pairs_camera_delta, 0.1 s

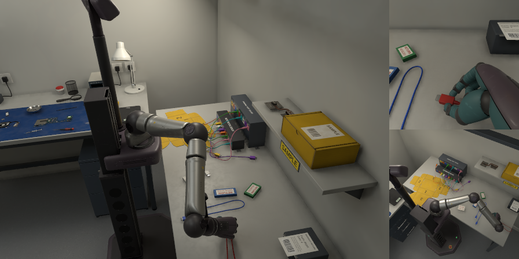R 124 374 1145, 5 34 94, 100 -1 -5, 5, tips 16 33 124, 15 60 126, 7 45 65, -10 42 57, -22 41 52. Base. Camera 1819, -4 -85 -53

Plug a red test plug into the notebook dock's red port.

position x=-2 y=-43 z=-24 rotation rx=-1.1 ry=-0.1 rz=+0.2 grip=-5 thumb thumb_x=+1 thumb_y=+7 thumb_z=-2 index index_x=+1 index_y=-8 index_z=-2 middle middle_x=+0 middle_y=+0 middle_z=+1 ring ring_x=+0 ring_y=+0 ring_z=+1 little little_x=+0 little_y=+0 little_z=+0 | base forward=+0 left=+0 turn_left=+0.0
